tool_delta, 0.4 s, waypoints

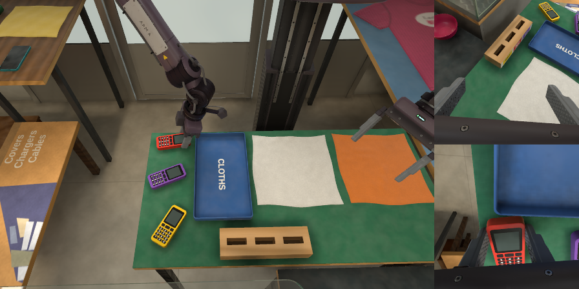R -111 743 544, -31 95 -6, 17 0 -98, 47. L 350 509 324, -59 73 -35, -51 0 86, 110. Base. Camera 1539, 0 82 57, 100 0 0

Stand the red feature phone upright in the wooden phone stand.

R494510462500505506489 B500500500
